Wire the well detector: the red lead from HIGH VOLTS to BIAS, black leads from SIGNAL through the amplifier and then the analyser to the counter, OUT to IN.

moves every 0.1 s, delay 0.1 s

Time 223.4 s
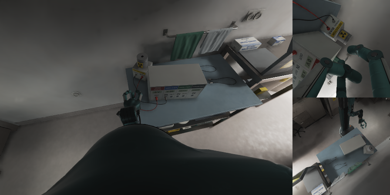C559 R481642341495532595499405532035t500530607i520512653m479512653e499648245

B501500491
B501500483
B500500476
R502498496 B500500469
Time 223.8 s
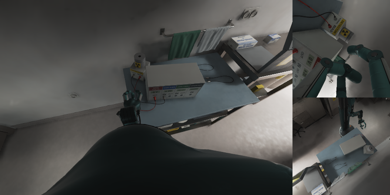C559 R482643339495533594499406533035t500530607i520512653m479512653e501648240

B500500463
R501500500 B500500457
B500500452
B500500446
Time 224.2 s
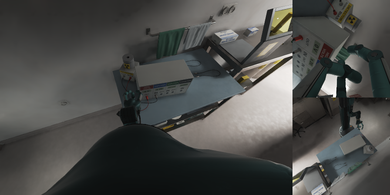C559 R482643339495533594499405532035t500530607i520512653m479512653e500648241

B500500441
B500500436
B500500432
R500500501 B500500429
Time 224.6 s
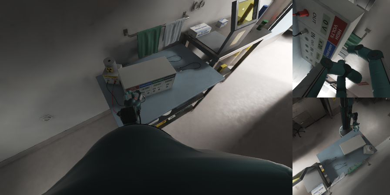C559 R482642340495532594499405532035t500530607i520512653m479512653e500648242

B500500425
B500500422
B500500420
B500500418
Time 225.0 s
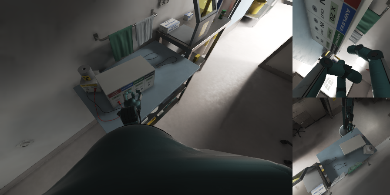C559 R482643340495533594499405532035t500529607i520512653m479512653e500648241

R501500500 B500500417
B500500416
B500500416
B500500417
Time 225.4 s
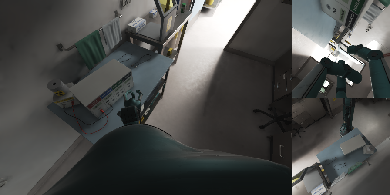C559 R482643340495532594499405532035t500530607i520512653m479512653e500648241

B500500418
B500500420
B500500423
B500500425
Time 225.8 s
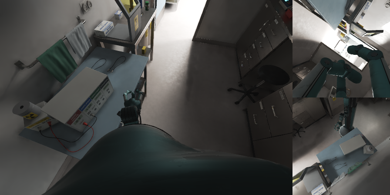C559 R482643340495532594499405532035t500530607i520512653m479512653e500648241

B500500429
B500500433
R499500500 B500500437
B500500441
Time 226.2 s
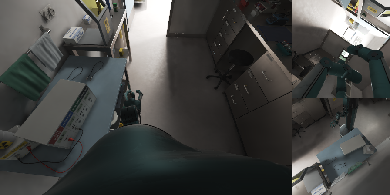C559 R482643340495533594499405532035t500530607i520512653m479512653e500648241

B500500447
B500500453
B500500459
B500500464
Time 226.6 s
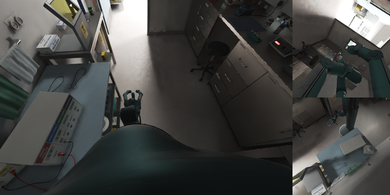C559 R482643340495532594499405532035t500530607i520512653m479512653e500648242

B500500471
B500500477
R499500499 B500500484
B500500491
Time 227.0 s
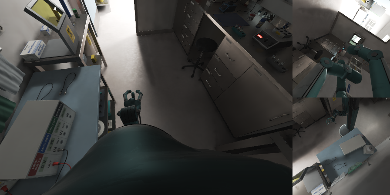C559 R482643340495532594499405532035t500530607i520512653m479512653e500648241

R499500500 B501500498
B506500500
B513500501
B521500501
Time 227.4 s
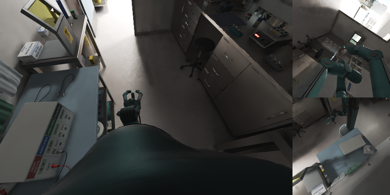C559 R481642340495532595499405532035t500530607i520512653m479512653e500648243

B528500501
B535500500
B542500500
B548500501
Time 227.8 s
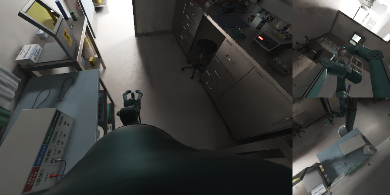C559 R481642340495532595499405532035t500529607i520512653m479512653e500648242

B553500501
B558500501
B562500501
B565500501
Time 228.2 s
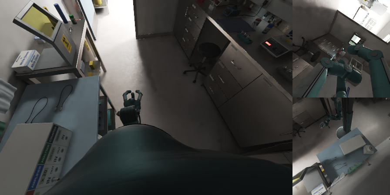C559 R481643340495532594499405532035t500530607i520512653m479512653e500648242

B568500501
B570500501
B571500500
B570500500
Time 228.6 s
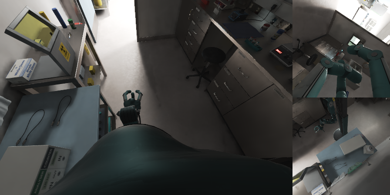C559 R481643340495532594499405532035t500529607i520512653m479512653e500648242

B569500501
B568500501
B566500501
B562500501
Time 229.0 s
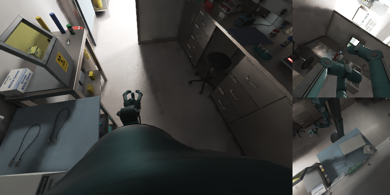C559 R481643340495533594499405532035t500530607i520512653m479512653e500648241

B558500501
B553500500
B548500500
B542500500
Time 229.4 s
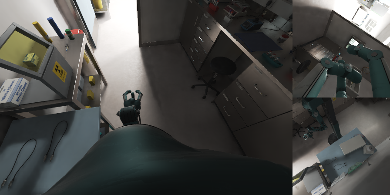C559 R481643339495533594499405533035t500530607i520512653m479512653e500648241

B535500501
B528500501
B522500500
B514500500
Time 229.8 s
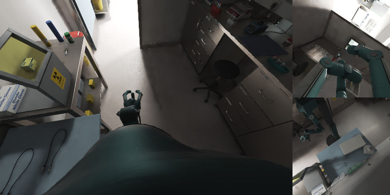C559 R481643339495533594499405533035t500530607i520512653m479512653e500648241

B506500500
hold
B501500500
B502500500
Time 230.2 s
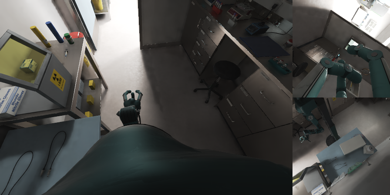C559 R481643340495532594499405532035t500530607i520512653m479512653e500648242

B503500500
B504500500
B505500500
B506500500
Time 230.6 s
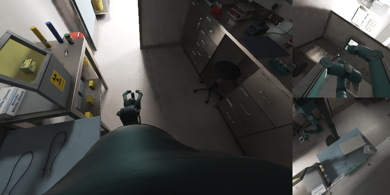C559 R481643339495533594499405532035t500529607i520512653m479512653e500648241

B506500500
B507500500
B508500500
B508500500
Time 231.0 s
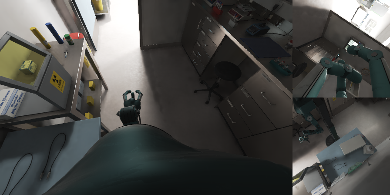C559 R481643340495532594499405532035t500530607i520512653m479512653e500648242

B509500500
B509500500
B510500500
B510500500
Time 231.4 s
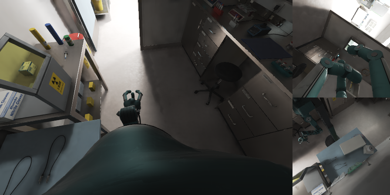C559 R481643340495532594499405532035t500529607i520512653m479512653e500648242

R500500500 B511500500
B511500500
B510500500
B510500500
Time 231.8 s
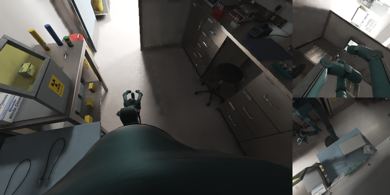C559 R481643339495533594499405532035t500530607i520512653m479512653e500648241

B511500500
B511500500
B510500500
B510500500
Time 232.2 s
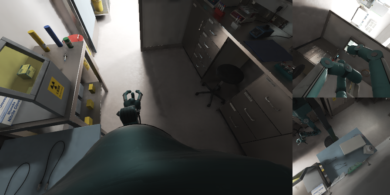C559 R481643339495533594499405532035t500530607i520512653m479512653e500648241

B509500500
B509500501
B508500501
B508500500
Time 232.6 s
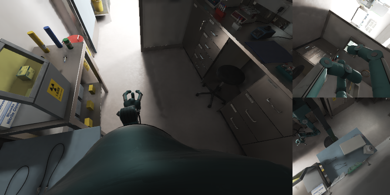C559 R481643340495532594499405532035t500530607i520512653m479512653e500648242

B507500500
B507500500
B506500500
B505500500
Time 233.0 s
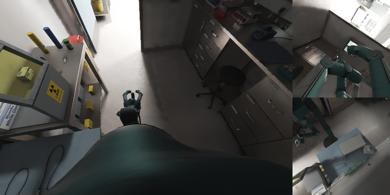C559 R481643339495532594499405532035t500530607i520512653m479512653e500648241

B504500500
B503500500
hold
B501500500
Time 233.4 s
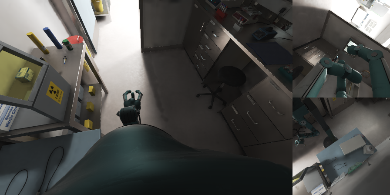C559 R481643339495533594499405532035t500529607i520512653m479512653e500648241

hold
hold
hold
hold
hold
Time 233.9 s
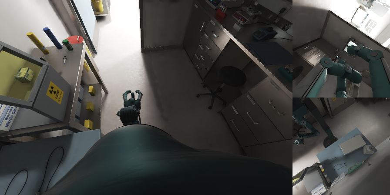C559 R481643340495532594499405532035t500530607i520512653m479512653e500648241

hold
hold
hold
hold
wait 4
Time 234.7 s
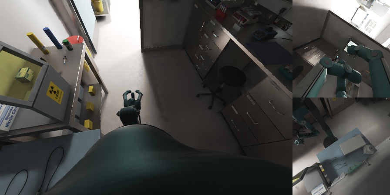C559 R481643340495532594499405532035t500530607i520512653m479512653e500648242

hold
hold
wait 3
B500500502
B500500508
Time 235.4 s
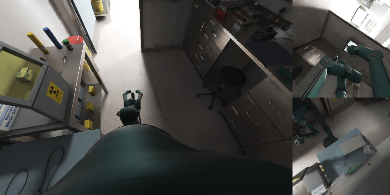C559 R481643340495532594499405532035t500530607i520512653m479512653e500648241

B500500517
B500500525
R499500500 B500500531
B500500538
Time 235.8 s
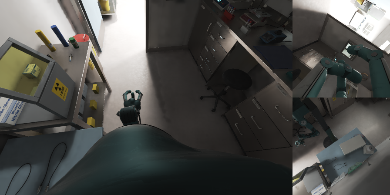C559 R481643340495532594499405532035t500530607i520512653m479512653e500648242

B500500545
B500500551
B500500556
B500500562
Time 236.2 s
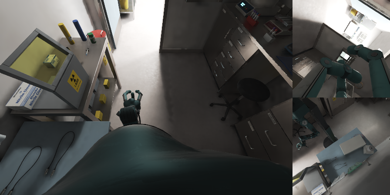C559 R481643340495532594499405532035t500529607i520512653m479512653e500648242

R499500500 B500500567
B500500571
B500500574
B500500577
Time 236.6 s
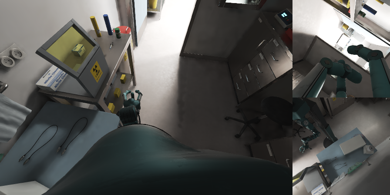C559 R481643340495532594499405532035t500530607i520512653m479512653e500648242

B500500580
B500500582
B500500583
B500500583
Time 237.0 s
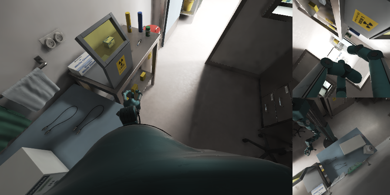C559 R481643340495532594499405532035t500529607i520512653m479512653e500648242

B500500582
R500500499 B500500581
B500500580
B500500577
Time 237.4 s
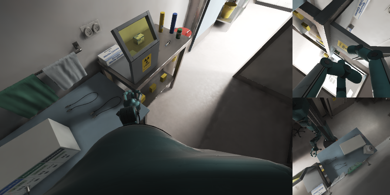C559 R481643339495532594499405532035t500530607i520512653m479512653e500648241

B500500574
B500500569
B500500565
B500500560
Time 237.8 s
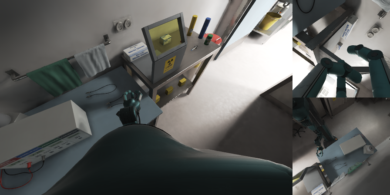C559 R481643339495532594499405532035t500530607i520512653m479512653e500648241

B500500555
B500500548
B500500542
R501500500 B500500536
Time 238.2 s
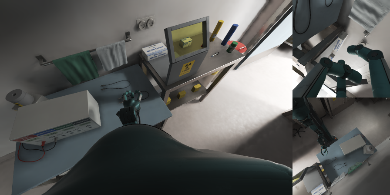C559 R481643339495532594499405532035t500530607i520512653m479512653e500648241

B500500528
B500500521
B500500513
R501500501 B500500506
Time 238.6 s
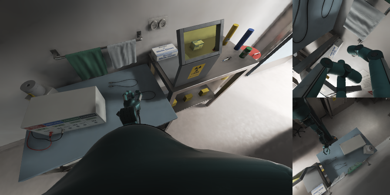C559 R481643339495532594499405532035t500530607i520512653m479512653e500648241

B504500501
B509500500
B510500499
hold
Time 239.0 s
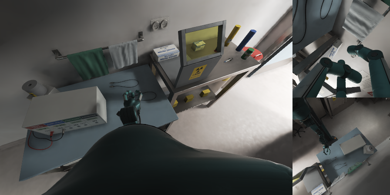C559 R481643339495533594499405533035t500529607i520512653m479512653e500648241

hold
hold
R494507506498494496500
R487518518496487493500
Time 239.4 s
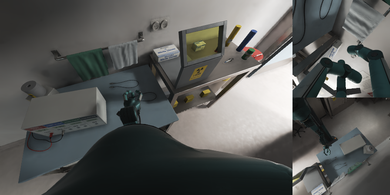C559 R480644342493534594495406533035t500530607i520512653m479512653e499648244

R485523523495485492500
R485523522495485492500
R486522518495485492500
R488521515495485493500
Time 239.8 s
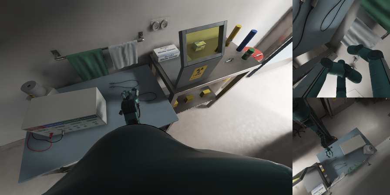C559 R473654349476542587476410537035t500529607i520512653m479512653e498648250

R489520514494484494500
R489521514494484494500
R490521514495484494500
R491520513495484494500
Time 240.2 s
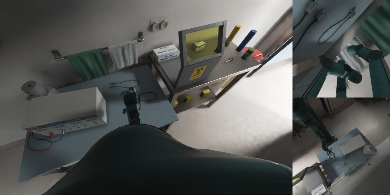C559 R467665356459553574456417535035t500530607i520512653m479512653e496646259

R493519511495484495500
R494518509495484496500
R494518508495484496500
R495517507495484496500
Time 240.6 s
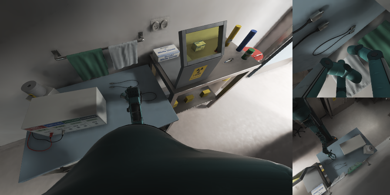C559 R464674360446561558443423528035t500530607i520512653m479512653e495644268

R496516506495483497500
R498515505495483497500
R500514503495483498500
R500513502495483499500
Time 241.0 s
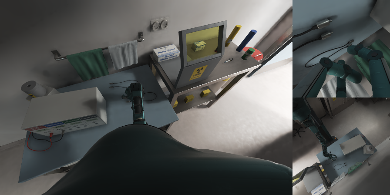C559 R463680361437566540435426519035t500530607i520512653m479512653e496641277

R501511501495483499500
R502510500496483499500
R504509499496483500500
R505508498496483500500
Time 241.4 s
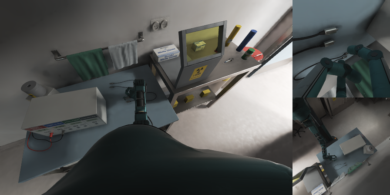C559 R464684361430569518431428506035t500530607i520512653m479512653e497637286

R506506497496483501500
R507505497496483501500
R509504496497483502500
R509503494497483503500
